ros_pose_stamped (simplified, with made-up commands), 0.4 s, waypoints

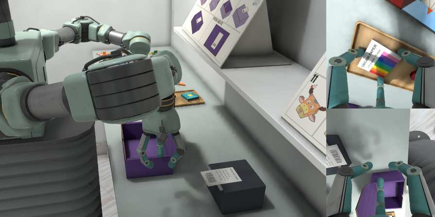R 386 -220 879, 0 0 -100, -76 65 0, 44, tips 0 -30 147, 26 15 147, -26 15 147. L 433 357 779, 0 0 -100, 55 83 0, 88, tips 0 52 147, 44 -25 147, -46 -27 147. Base. Camera 225 -938 1386, 20 87 -44, 97 -22 1
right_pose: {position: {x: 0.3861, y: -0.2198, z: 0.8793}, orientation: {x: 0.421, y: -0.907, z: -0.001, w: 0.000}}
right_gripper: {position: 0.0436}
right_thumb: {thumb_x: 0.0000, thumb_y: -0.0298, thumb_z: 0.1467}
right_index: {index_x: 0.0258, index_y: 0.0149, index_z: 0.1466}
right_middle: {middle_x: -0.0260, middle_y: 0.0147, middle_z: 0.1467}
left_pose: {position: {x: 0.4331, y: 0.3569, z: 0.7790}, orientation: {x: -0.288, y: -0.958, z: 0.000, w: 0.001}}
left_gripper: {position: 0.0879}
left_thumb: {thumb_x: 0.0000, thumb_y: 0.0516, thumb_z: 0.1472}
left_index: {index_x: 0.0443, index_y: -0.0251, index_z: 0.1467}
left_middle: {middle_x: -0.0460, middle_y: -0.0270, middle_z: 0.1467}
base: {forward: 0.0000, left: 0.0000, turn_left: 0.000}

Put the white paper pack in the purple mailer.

right_pose: {position: {x: 0.3859, y: -0.2197, z: 0.8794}, orientation: {x: 0.421, y: -0.907, z: -0.001, w: 0.000}}
right_gripper: {position: 0.0440}
right_index: {index_x: 0.0257, index_y: 0.0154, index_z: 0.1468}
right_middle: {middle_x: -0.0258, middle_y: 0.0151, middle_z: 0.1472}
left_pose: {position: {x: 0.4334, y: 0.3566, z: 0.7795}, orientation: {x: -0.288, y: -0.958, z: -0.001, w: 0.002}}
left_gripper: {position: 0.0693}
left_thumb: {thumb_x: 0.0000, thumb_y: 0.0421, thumb_z: 0.1457}
left_index: {index_x: 0.0312, index_y: -0.0179, index_z: 0.1456}
left_middle: {middle_x: -0.0319, middle_y: -0.0185, middle_z: 0.1454}
base: {forward: 0.0001, left: 0.0000, turn_left: 0.000}
